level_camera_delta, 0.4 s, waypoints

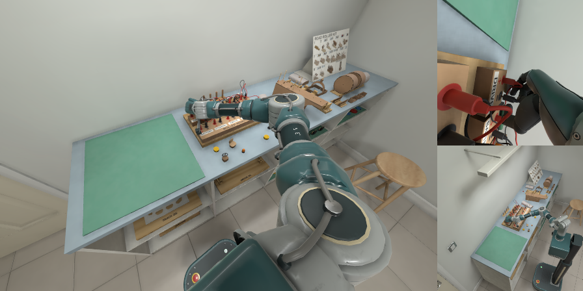R -116 523 665, 26 62 74, -95 3 31, 9, tips 17 30 107, 18 65 107, 7 44 71, -10 40 65, -21 39 59. Base. Head -36 52. Camera 1395, 0 79 62, 100 0 0

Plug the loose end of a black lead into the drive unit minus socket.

R497495494510500500501t500499500i500500500m499500504r500500501l500499501 B500500500 E500500
